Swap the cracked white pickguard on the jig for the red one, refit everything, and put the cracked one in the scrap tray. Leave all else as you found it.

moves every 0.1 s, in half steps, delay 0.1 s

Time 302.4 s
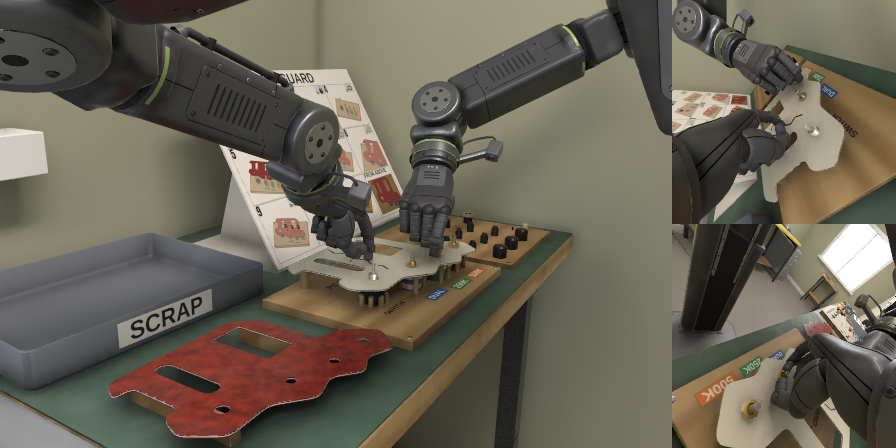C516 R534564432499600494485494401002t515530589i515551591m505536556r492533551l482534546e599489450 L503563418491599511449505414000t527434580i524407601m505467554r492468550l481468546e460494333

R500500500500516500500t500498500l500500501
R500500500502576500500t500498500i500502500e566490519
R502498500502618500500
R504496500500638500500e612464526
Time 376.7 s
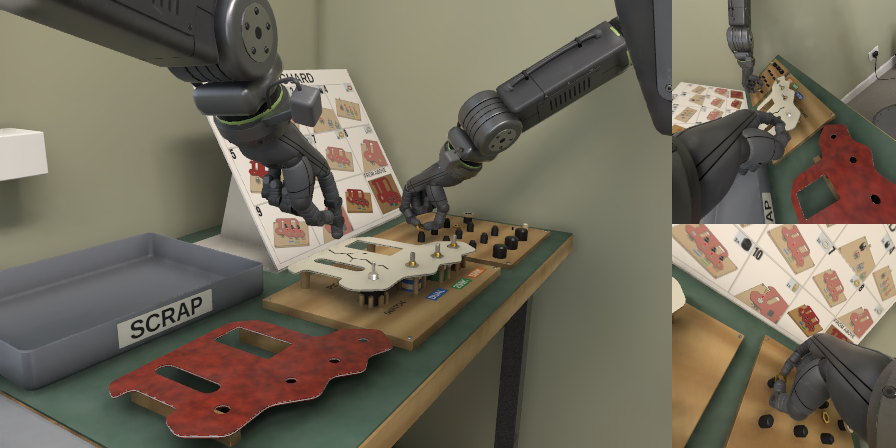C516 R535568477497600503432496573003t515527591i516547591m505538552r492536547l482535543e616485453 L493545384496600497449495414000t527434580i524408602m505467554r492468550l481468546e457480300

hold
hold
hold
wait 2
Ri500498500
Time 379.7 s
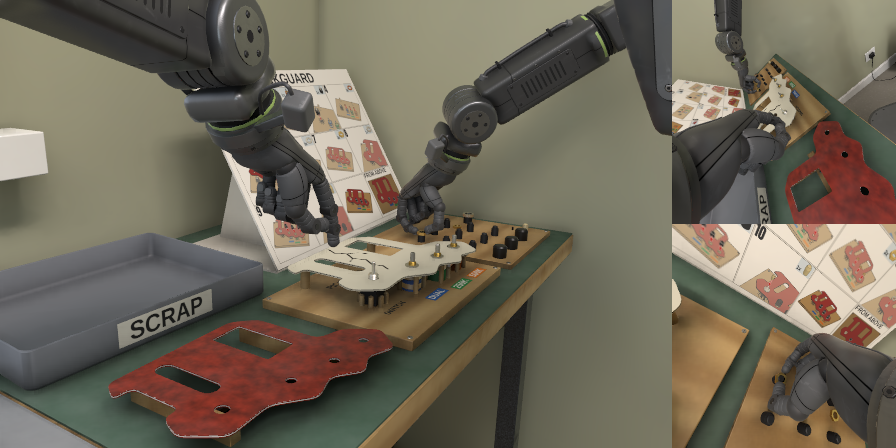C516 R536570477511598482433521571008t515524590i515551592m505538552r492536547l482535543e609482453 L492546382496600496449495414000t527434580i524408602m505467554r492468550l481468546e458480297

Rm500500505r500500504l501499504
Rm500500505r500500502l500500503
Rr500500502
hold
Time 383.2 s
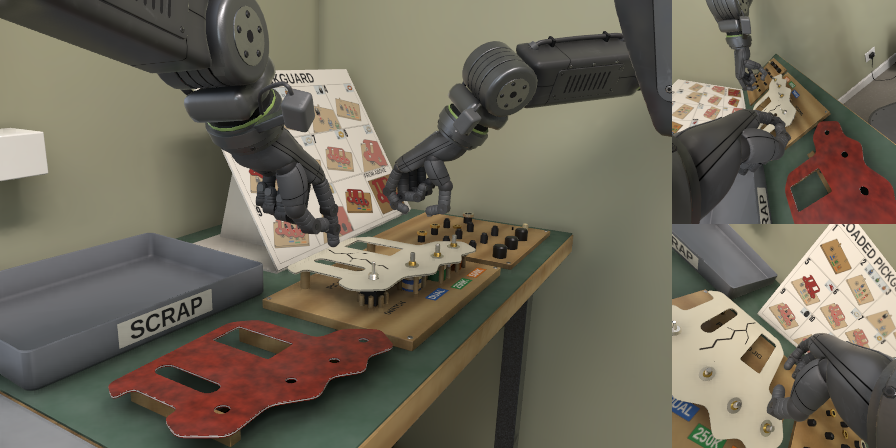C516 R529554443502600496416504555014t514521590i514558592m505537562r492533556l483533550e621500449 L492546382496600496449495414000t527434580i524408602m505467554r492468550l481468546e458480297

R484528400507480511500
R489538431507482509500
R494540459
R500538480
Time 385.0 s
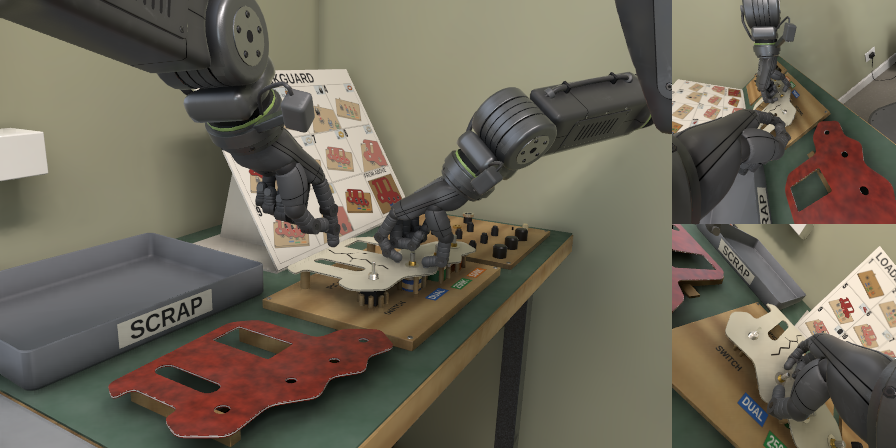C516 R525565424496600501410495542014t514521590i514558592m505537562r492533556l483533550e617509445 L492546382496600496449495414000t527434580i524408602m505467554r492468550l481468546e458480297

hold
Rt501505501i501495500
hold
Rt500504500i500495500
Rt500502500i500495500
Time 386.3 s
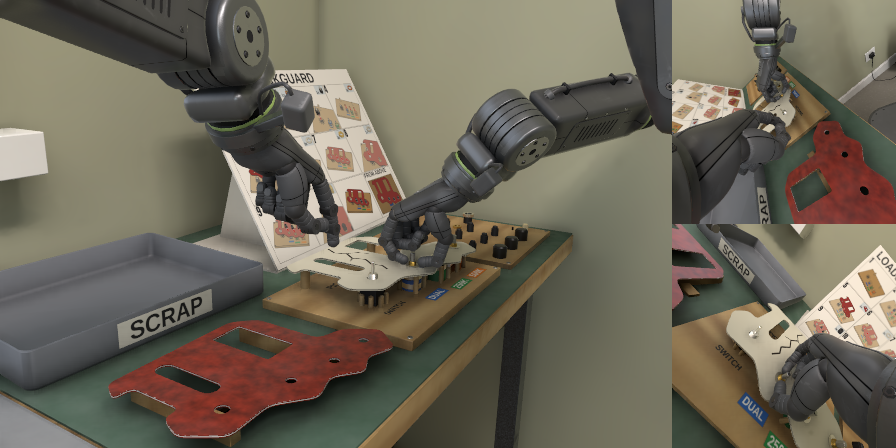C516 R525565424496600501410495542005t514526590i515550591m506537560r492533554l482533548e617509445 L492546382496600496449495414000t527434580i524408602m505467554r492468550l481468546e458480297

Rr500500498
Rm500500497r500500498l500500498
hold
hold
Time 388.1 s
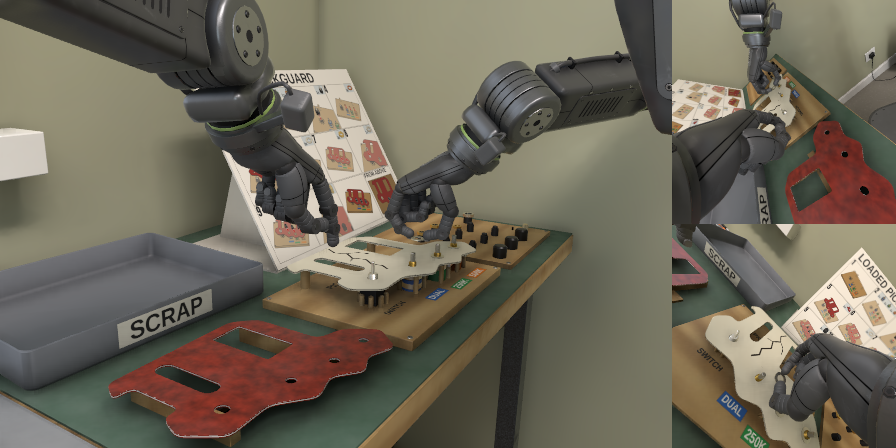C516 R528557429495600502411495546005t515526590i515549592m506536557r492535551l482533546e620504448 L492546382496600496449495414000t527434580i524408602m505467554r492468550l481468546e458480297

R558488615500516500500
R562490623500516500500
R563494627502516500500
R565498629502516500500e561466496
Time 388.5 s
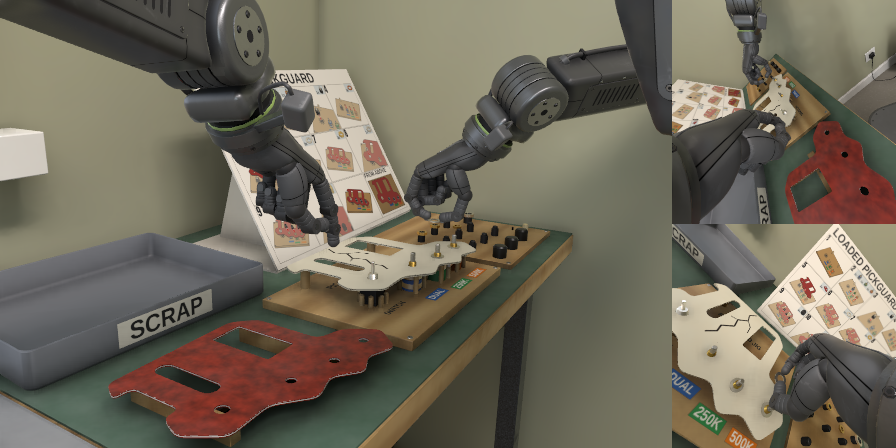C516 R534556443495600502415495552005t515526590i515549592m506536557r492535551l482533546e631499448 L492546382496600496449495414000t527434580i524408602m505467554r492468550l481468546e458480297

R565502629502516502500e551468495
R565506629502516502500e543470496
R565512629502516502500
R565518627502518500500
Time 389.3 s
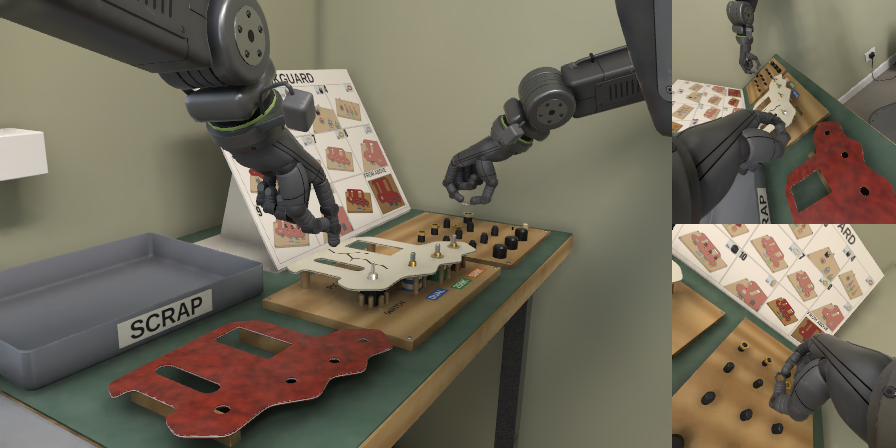C516 R554560484495600504426494567005t515526590i515549592m506536557r492535551l482533546e643493447 L492546382496600496449495414000t527434580i524408602m505467554r492468550l481468546e458480297

R519540534500514500500
R510536517500512500500
R506526505
R502518500
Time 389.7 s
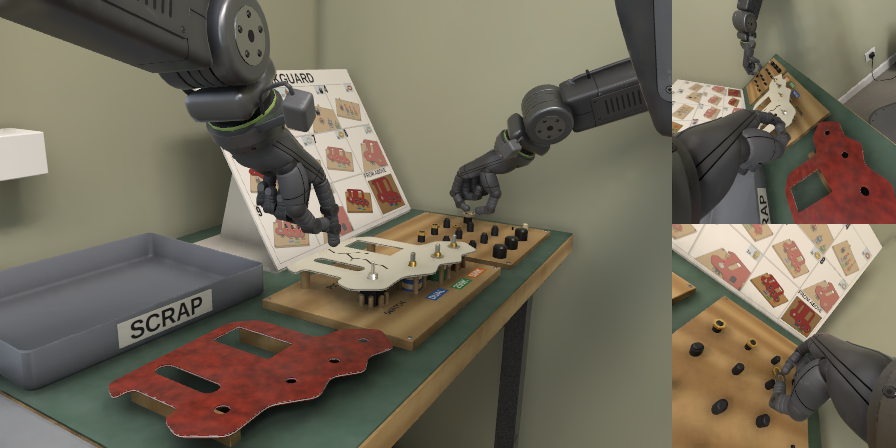C516 R558566492495600504431494572005t515526590i515549592m506536557r492535551l482533546e641495447 L492546382496600496449495414000t527434580i524408602m505467554r492468550l481468546e458480297

R500510498
hold
hold
hold
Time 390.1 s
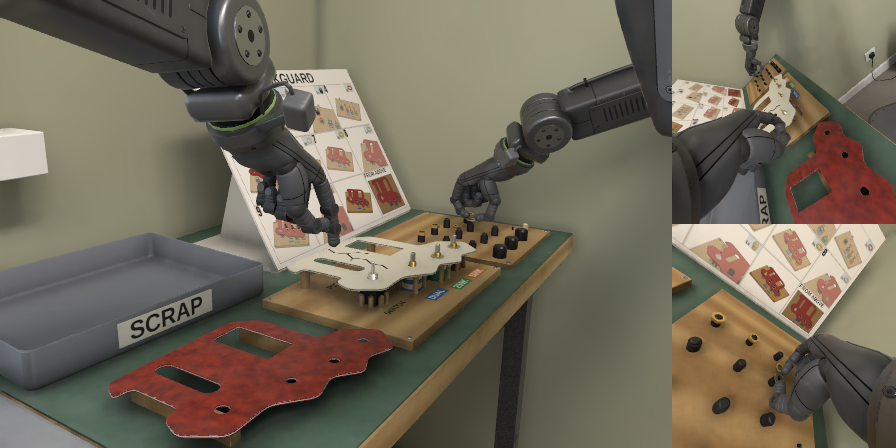C516 R558568492495600504432494573005t515526590i515549592m506536557r492535551l482533546e640497447 L492546382496600496449495414000t527434580i524408602m505467554r492468550l481468546e458480297

hold
R500502498
R500504500
R500508500
R500510500t500501500i500498499
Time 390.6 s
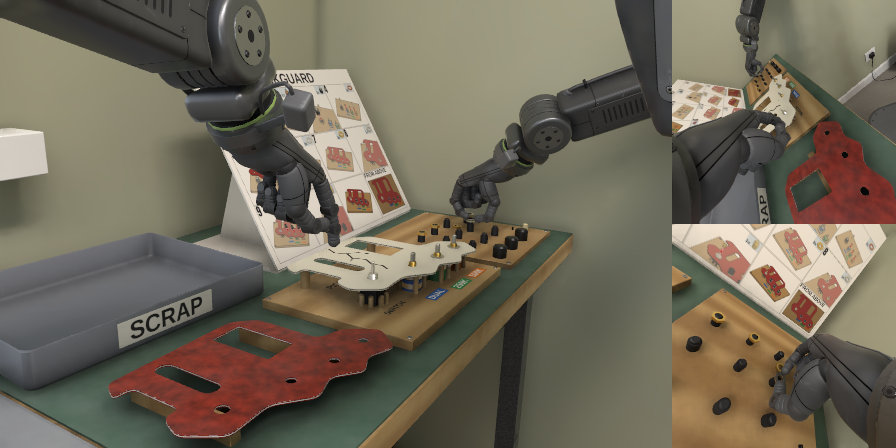C516 R558569493495600504432494573005t515526590i515549592m506536557r492535551l482533546e640497447 L492546382496600496449495414000t527434580i524408602m505467554r492468550l481468546e458480297

R500508498i500499500
Rt500499500i500501500
Ri500502500
Rt500497500i500503500
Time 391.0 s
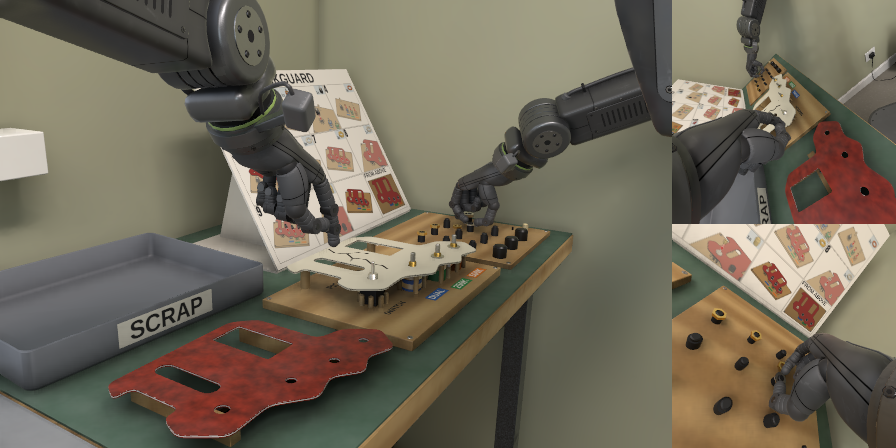C516 R558570493496600504432494573005t515525590i515550592m506536557r492535551l482533546e640498447 L492546382496600496449495414000t527434580i524408602m505467554r492468550l481468546e458480297

Rt499493500i499508499m500500503r500500502l500500501
Rt500496500i499507500m500500504r500499503l500499503
Rt500498500i499505500m500500504l501499503
Rr500499502
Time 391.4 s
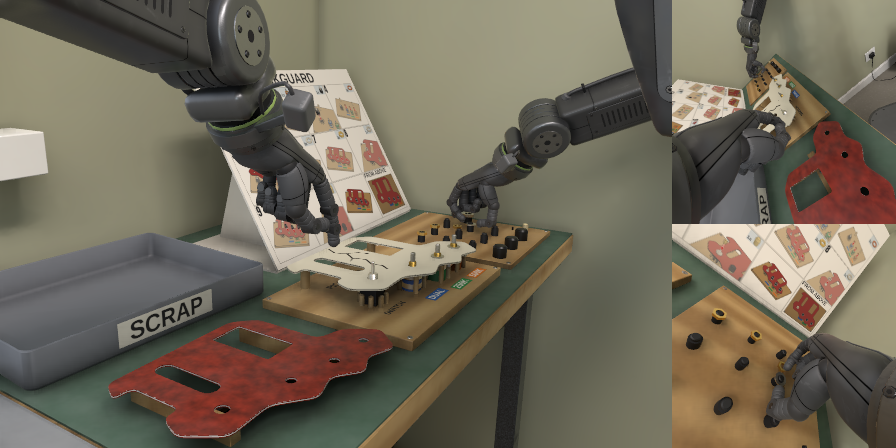C516 R558570493495600504432494573014t514520590i514557592m506536560r492534553l482533548e640498447 L492546382496600496449495414000t527434580i524408602m505467554r492468550l481468546e458480297

Rm500500502r500500502l500500501
Rl500500501
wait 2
R502490498
R502480498
R500462496500496500500
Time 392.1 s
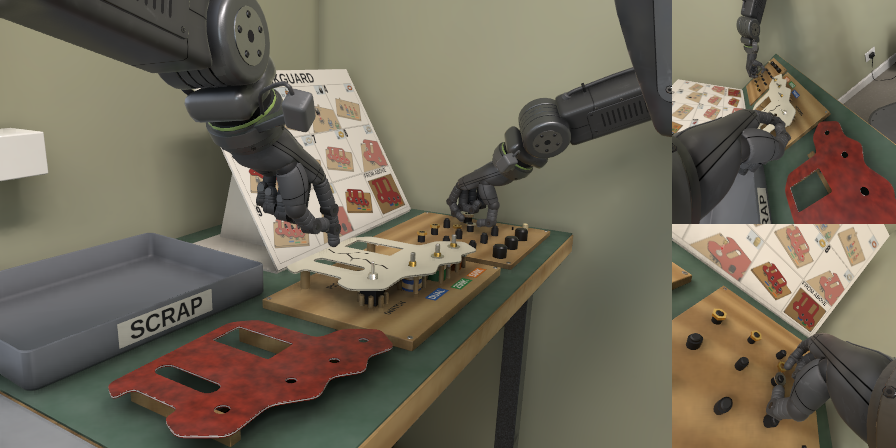C516 R558570493495600504432494573014t514520590i514558592m506536562r492534555l482532550e640498447 L492546382496600496449495414000t527434580i524408602m505467554r492468550l481468546e458480297

R499450492500492500500
R489438469500488500500
R478434441500484500500e516470502
R467440410500482500500e512476501
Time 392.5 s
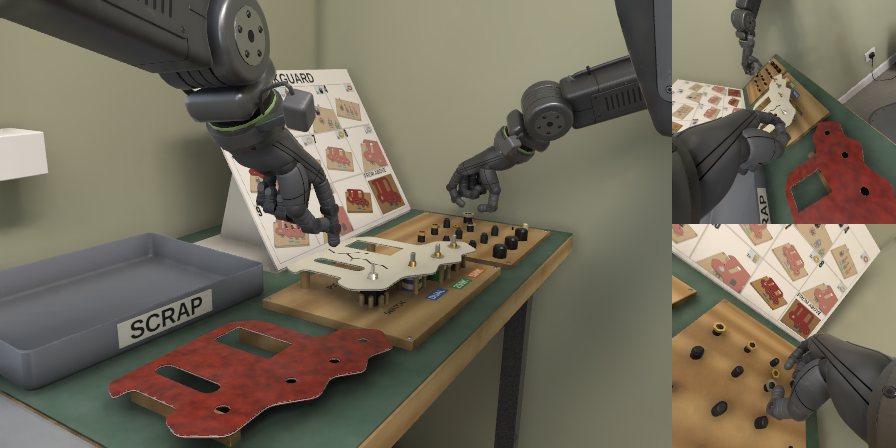C516 R557563491495600504429494570014t514520590i514558592m506536562r492534555l482532550e642495447 L492546382496600496449495414000t527434580i524408602m505467554r492468550l481468546e458480297

R457450387500480500500e504484502
R451464372500480500500
R448474364498480500500
R448484362498480500500
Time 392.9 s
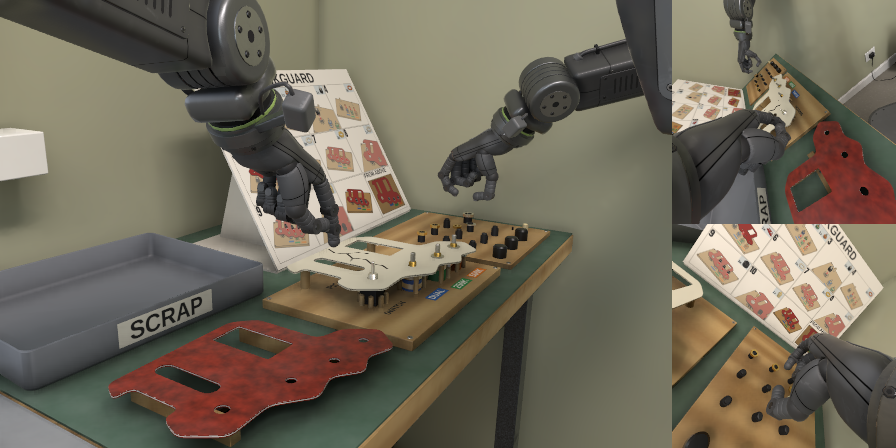C516 R552556477495600504423493564014t514520590i514558592m506536562r492534555l482532550e643492447 L492546382496600496449495414000t527434580i524408602m505467554r492468550l481468546e458480297

R448490360498478500500
R448498360498478500500
R448504362498478500500e445528506
R451510370498480500500
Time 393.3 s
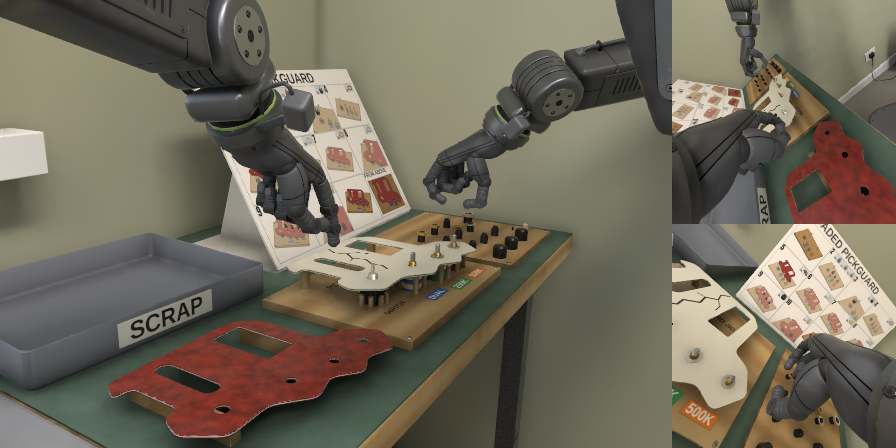C516 R542554453495600503416494554014t514520590i514558592m506536562r492534555l482532550e639495448 L492546382496600496449495414000t527434580i524408602m505467554r492468550l481468546e458480297

R456518383498482500500
R467528408500484500500
R476536437500486500500
R488538463500490500500
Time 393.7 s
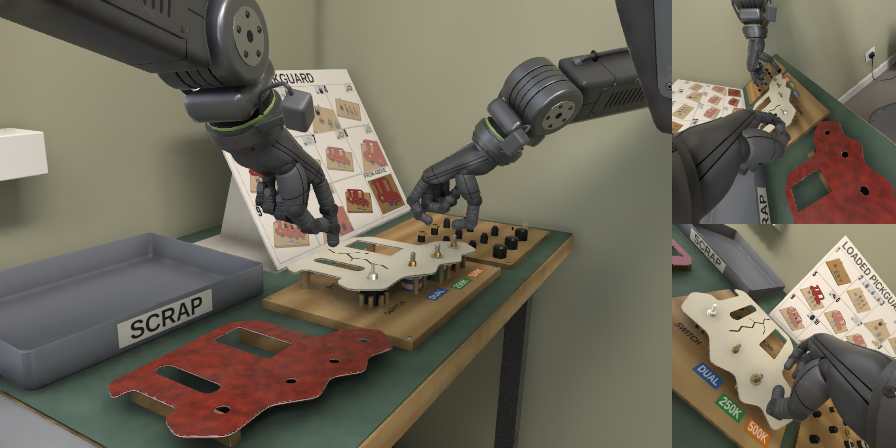C516 R536556437495600502412495547014t514520590i514558592m506536562r492534555l482532550e630500448 L492546382496600496449495414000t527434580i524408602m505467554r492468550l481468546e457480298

R496536481
R501528492
R502520498
hold
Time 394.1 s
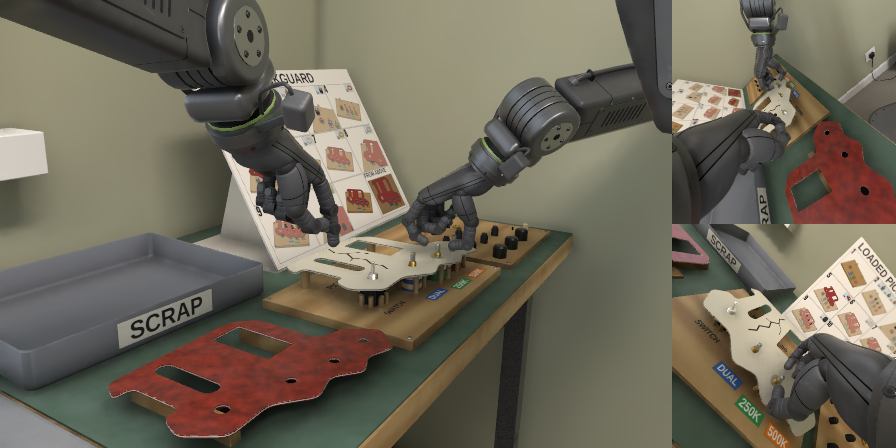C516 R534562433495600502410495543014t514520590i514558592m506536562r492534555l482532550e628504447 L492546382496600496449495414000t527434580i524408602m505467554r492468550l481468546e458480297

hold
hold
R502500498
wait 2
R500504500
R500508500
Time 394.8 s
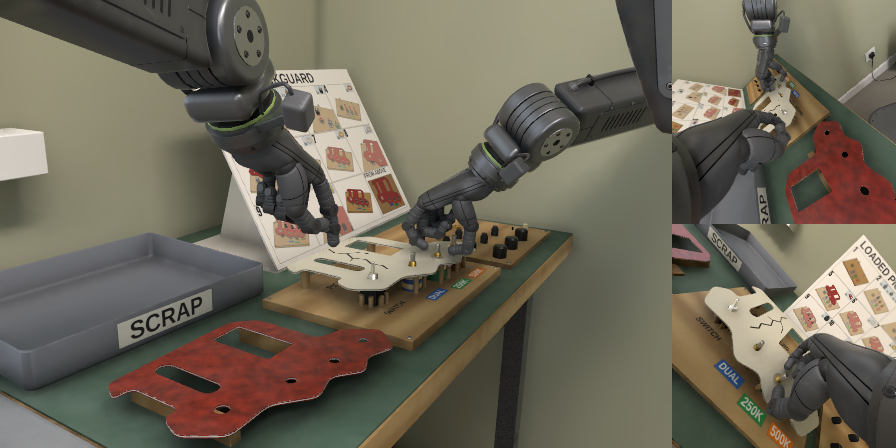C516 R534563433495600502410495543014t514520590i514558592m506536562r492534555l482532550e628505446 L492546382496600496449495414000t527434580i524408602m505467554r492468550l481468546e458480297

R500510500
R502508500
hold
R502502498
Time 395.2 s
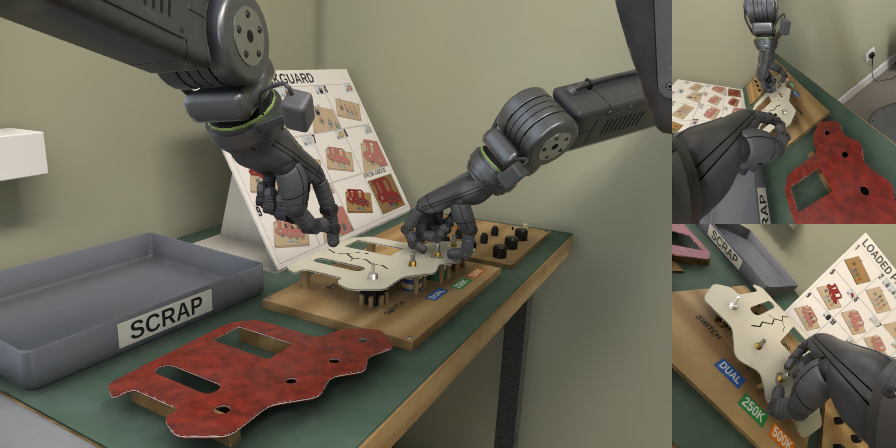C516 R534565433495600502410495543014t514520590i514558592m506536562r492534555l482532550e628506446 L492546382496600496449495414000t527434580i524408602m505467554r492468550l481468546e458480297

Rt500502501i500497500
Rt500505501i501495500
hold
Ri501495500
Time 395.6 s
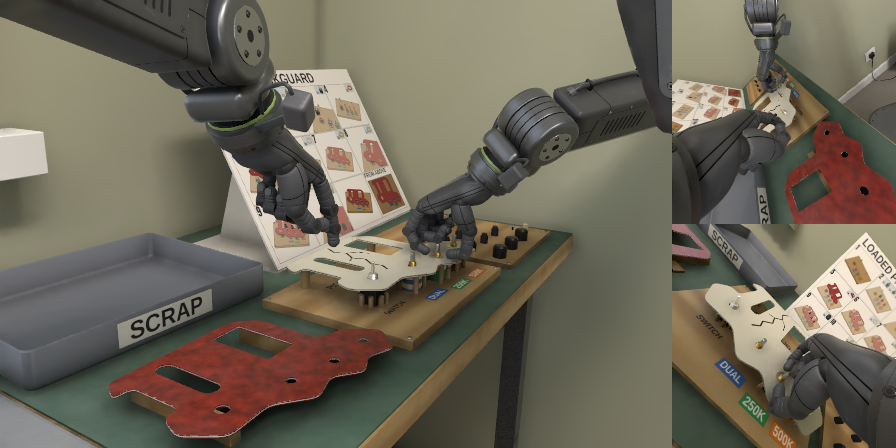C516 R534565433495600502410495543010t514523590i515555592m506536562r492534555l482532550e628506446 L492546382496600496449495414000t527434580i524408602m505467554r492468550l481468546e457480298

Rt500502500i500495500
Ri500495500
Rt500502500
Rt500499500i500499500
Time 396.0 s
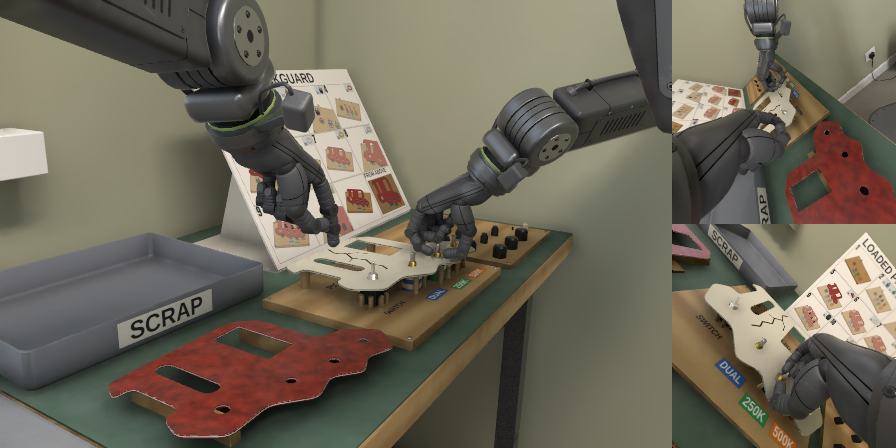C516 R534565433495600502410495543005t514525590i515550592m506536562r492534555l482532550e628506446 L492546382496600496449495414000t527434580i524408602m505467554r492468550l481468546e457480298

Rt501502499i501497498m500500499r500500499
Rt501503498i501496497m500500497r500500497l501500498
Rt501504499i501495498
Rm500500497l501500498
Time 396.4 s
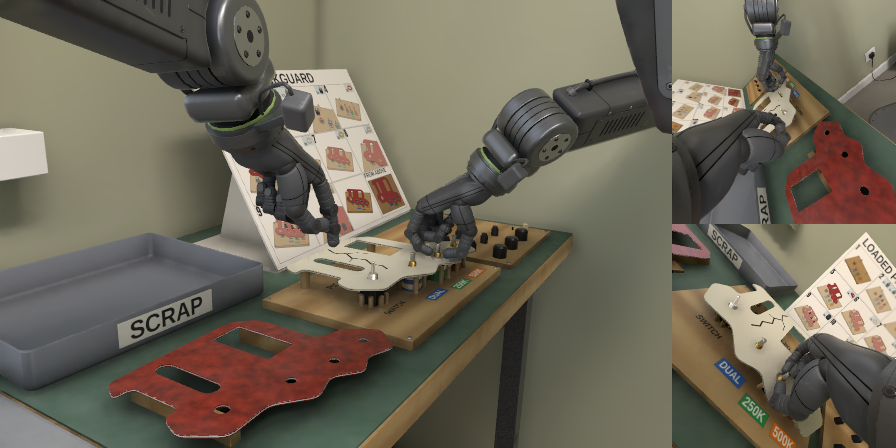C516 R534565433495600502410495543005t515525590i515550592m506536560r492534553l483532549e628506446 L492546382496600496449495414000t527434580i524408602m505467554r492468550l481468546e457480298

Rm500500497r500500498l500500498
Rr500500498l500500498
Rm500500497r499500498
hold
Rm500500498r500501498l500501499
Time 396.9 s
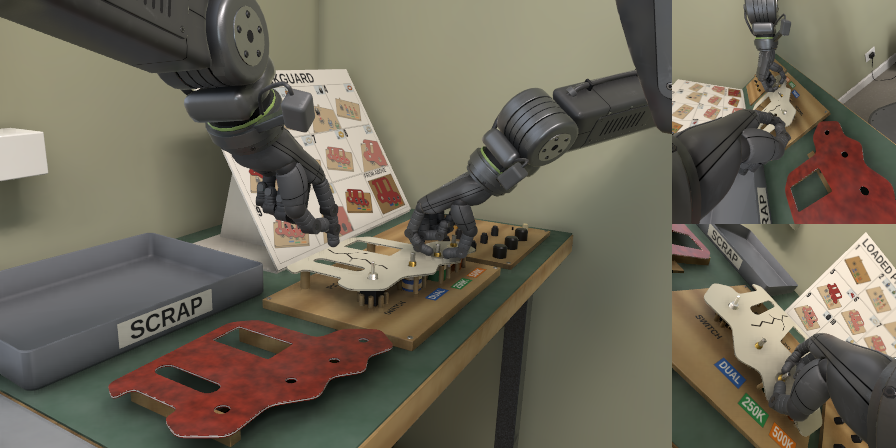C516 R534565433495600502410495543005t515525590i515550592m506537556r492534550l483532546e628506446 L492546382496600496449495414000t527434580i524408602m505467554r492468550l481468546e457480297

hold
R502498498t500503499m500501499r500501499
R502496498i501496498m500501500l500501499
R502490498t500502499l500501500
R502486498i500496498m500500501
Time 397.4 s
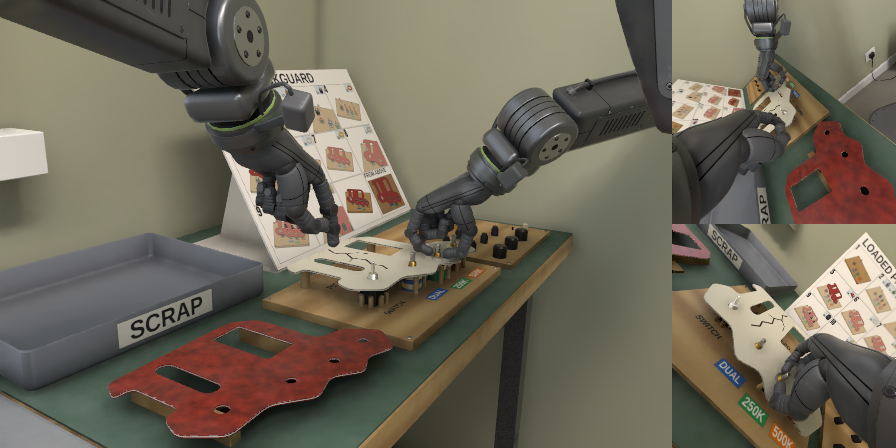C516 R534565433495600502410495543006t515525590i516550592m506537555r492535549l482534545e628506446 L492546382496600496449495414000t527434580i524408602m505467554r492468550l481468546e458480297

R502480498i500497498m500500502r500500501
R502476498l500500501
R502472500r500500501
R502470502e499480510
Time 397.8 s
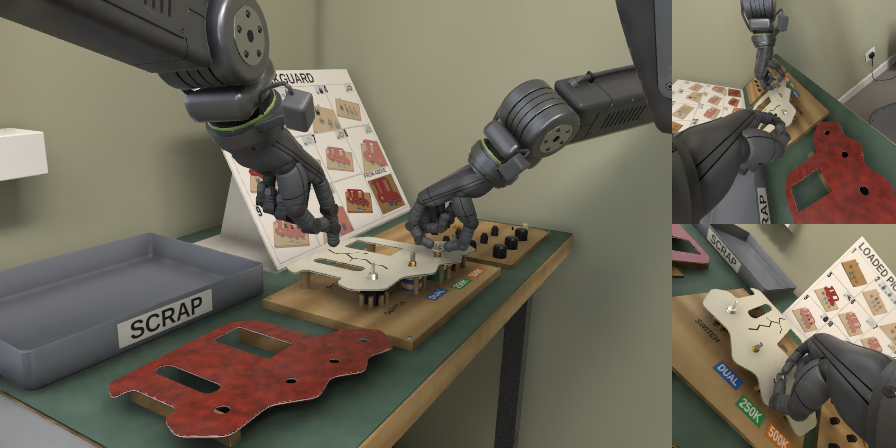C516 R534562433495600502410495543006t515525590i515550592m506537556r492535550l482534545e628505447 L492546382496600496449495414000t527434580i524408602m505467554r492468550l481468546e458480297

R505474513500502500500
R511478525500506500500
R518480544500512500500
R524482561500516500500
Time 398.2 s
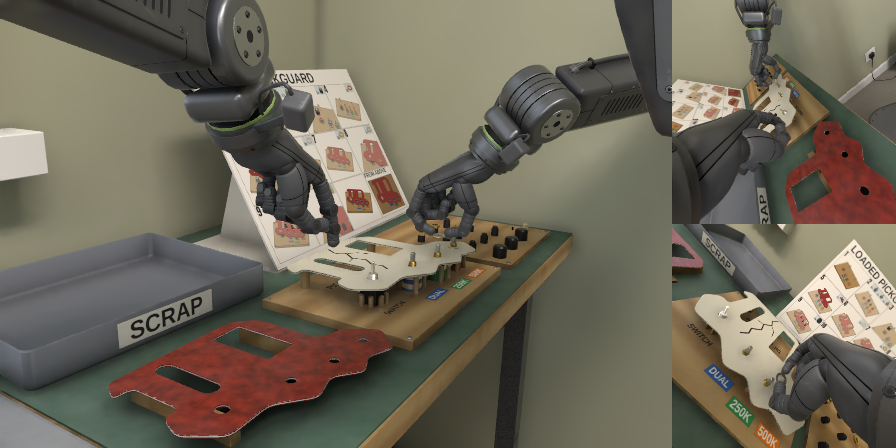C516 R535558435495600502410495544006t515525590i515550592m506537557r492535550l482534546e629502448 L492546382497600496449495414000t527434580i524408602m505467554r492468550l481468546e458480297

R532484582500518500500
R538486602502520500500
R542490617502520500500
R547496628502522502500
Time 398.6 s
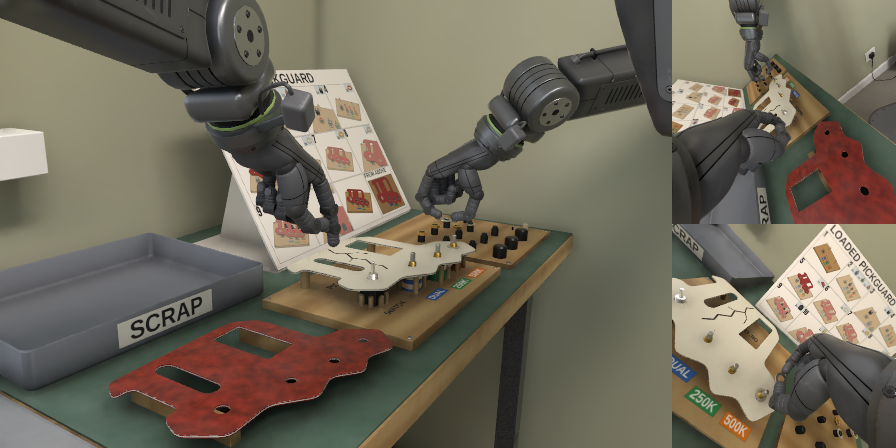C516 R539556448495600502415495552006t515525590i515550592m506537557r492535550l482534546e634498448 L492546382496600496449495414000t527434580i524408602m505467554r492468550l481468546e458480297

R549506632502520502500e532474497
R549514630502522502500
R544524621502520500500
R539536607502522500500
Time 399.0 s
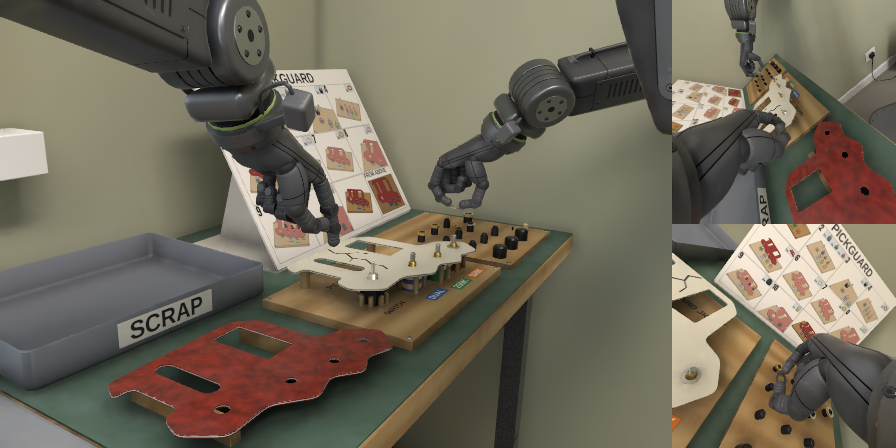C516 R545556465495600503420494560006t515525590i515550592m506537557r492535550l482534546e640495448 L492546382496600496449495414000t527434580i524408602m505467554r492468550l481468546e458480297

R530544582502520500500
R522548557502520500500
R513542531502516502500
R509536513502514500500
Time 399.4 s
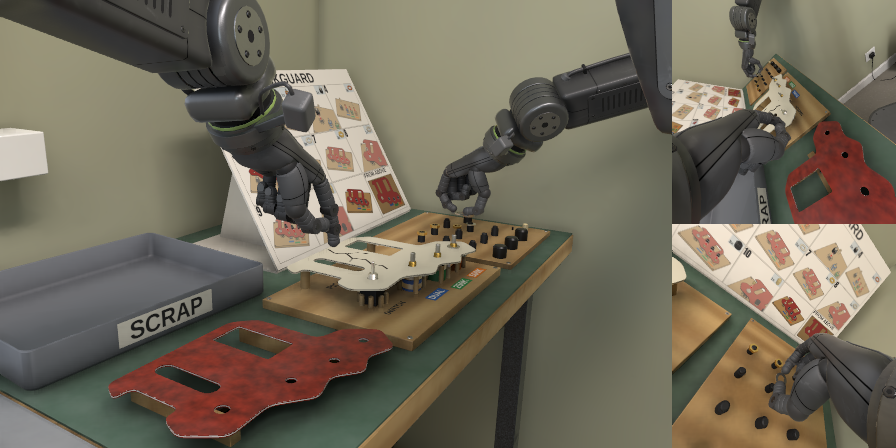C516 R551563481495600504428494569006t515525590i515550592m506537557r492535550l482534546e640496447 L492546382496600496449495414000t527434580i524408602m505467554r492468550l481468546e458480297

R504526504502510500500
R502518498
R500510498
hold
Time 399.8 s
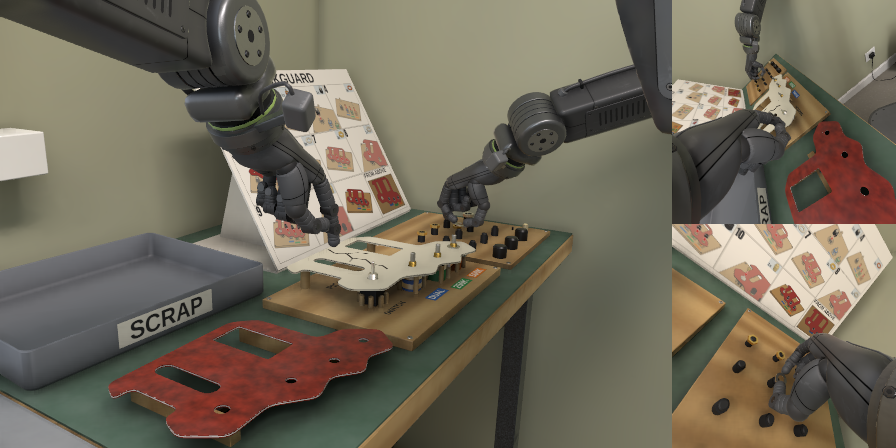C516 R551568482495600505432493573006t515525590i515550592m506537557r492535550l482534546e638499447 L492546382496600496449495414000t527434580i524408602m505467554r492468550l481468546e458480297

hold
R502500498
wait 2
R500502500498500500500
R500504500496500500500
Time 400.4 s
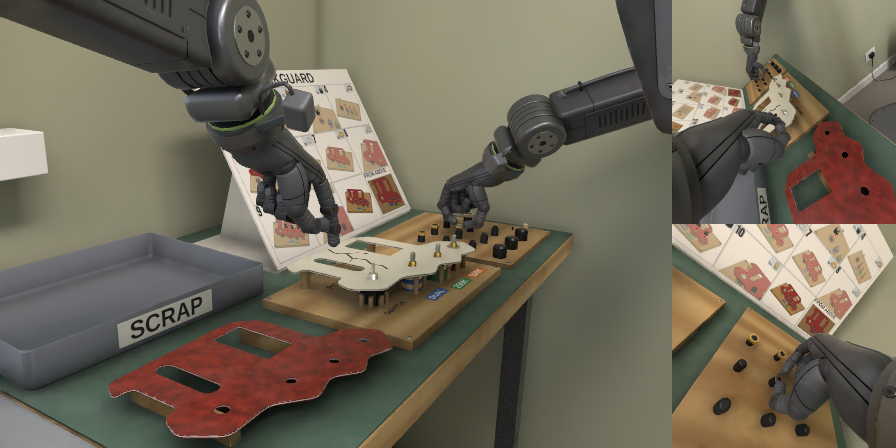C516 R551568482495600505432493573006t515525590i515550592m506537557r492535550l482534546e638499446 L492546382496600496449495414000t527434580i524408602m505467554r492468550l481468546e458480297

R498508500
R500510498i500498499
R500508498t500501500i500499500
Rt500499500i500501500
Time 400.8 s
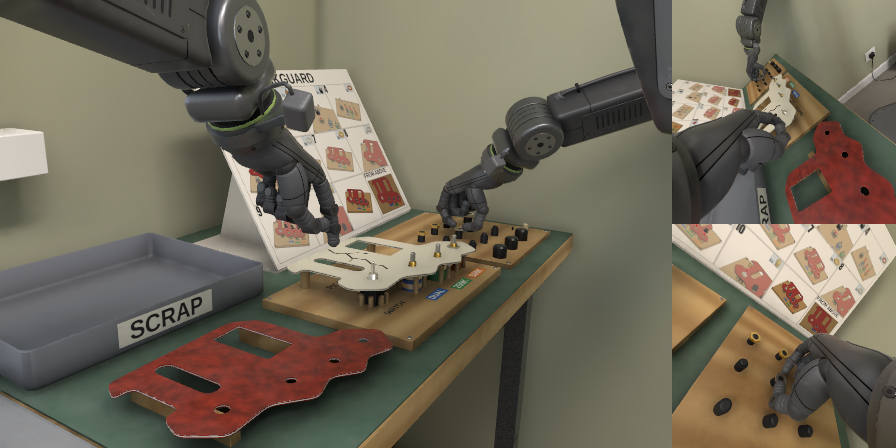C516 R551570482496600503432495573006t515525590i515550592m506537557r492535550l482534546e637499447 L492546382496600496449495414000t527434580i524408602m505467554r492468550l481468546e458480297

Rt500498500
Rt500497500i500503500
Rt499495500i499507500m500499503r500500502l500499502
Rt499497500i499507500m500499504l501499502
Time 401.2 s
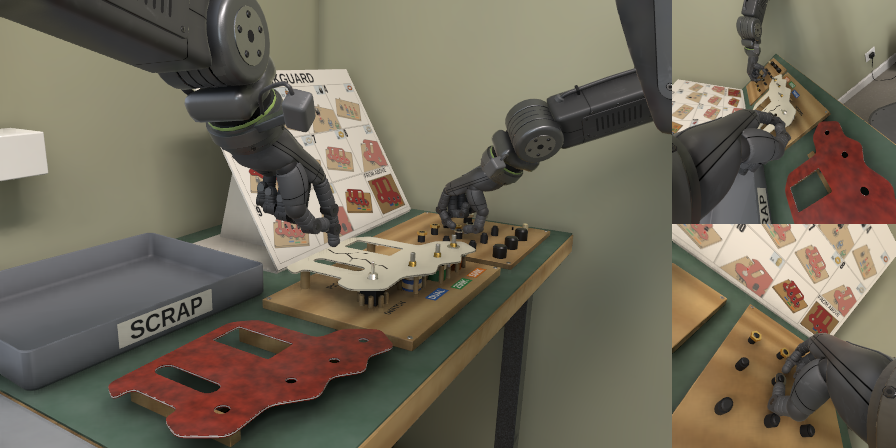C516 R551570482496600503432495573009t515523590i515552592m506537557r492535550l482534546e637500447 L492546382496600496449495414000t527434580i524408602m505467554r492468550l481468546e458480297

Rm500500504l501499502
Rm500500503r500500502l501499502
hold
Rr500500502
Rl500500501
Rr500500501
